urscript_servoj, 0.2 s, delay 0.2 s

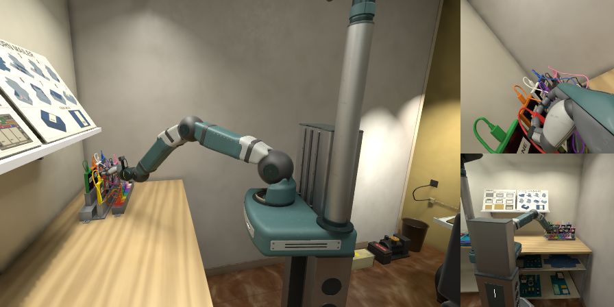R joints 29 66 68 -37 85, 810 -375 175, 98 14 -16, 14 -99 -1, 1, tips 17 36 106, 18 58 108, 6 45 63. Torso joints 650. Base. Camera 251 696 501, -6 -98 -20, -100 6 3
servoj([0.5059, 1.1498, 1.1947, -0.6375, 1.4789])
rq_move(253)
set_thumb([0.017, 0.036, 0.106])
set_index([0.018, 0.058, 0.108])
set_middle([0.006, 0.045, 0.063])
set_torso([0.650])
set_base([0.000, 0.000, 0.0000])

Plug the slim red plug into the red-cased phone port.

servoj([0.5103, 1.1025, 1.2267, -0.5463, 1.4113])
rq_move(255)
set_thumb([0.018, 0.040, 0.104])
set_index([0.019, 0.054, 0.106])
set_middle([0.006, 0.044, 0.065])
set_base([0.000, 0.000, 0.0003])
